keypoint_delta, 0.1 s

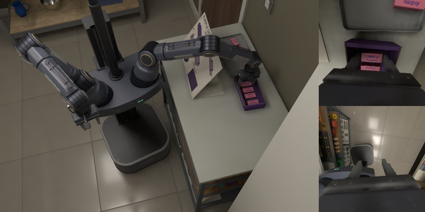R -400 1262 656, 0 100 0, -90 0 -43, 60. L 420 1523 1037, 1 100 0, 99 -1 16, 71. Base. Camera 1545, -5 86 51, 100 6 0

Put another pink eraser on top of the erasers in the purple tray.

R500500500500500500500500500 L500494500505499501495499500 B500500500
